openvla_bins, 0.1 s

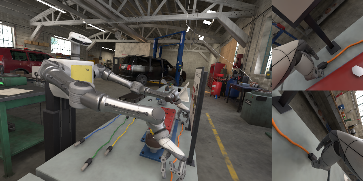R 138 341 524, -23 96 -16, 91 15 -38, 22, tips 14 24 134, 17 77 135, 7 47 80, -11 44 71. L 395 251 1125, -5 97 25, -92 -15 36, 22, tips 14 -24 134, 16 -78 135, 7 -47 80, -11 -43 71. Base. Camera 461, 8 -98 -18

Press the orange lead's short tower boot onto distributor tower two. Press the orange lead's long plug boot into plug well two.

127 132 129 128 128 128 54 128 128 128 128 128 128 128 128 128 128 128 128 127 133 128 128 128 128 54 128 128 128 128 128 128 128 128 128 128 128 128 128 128 128
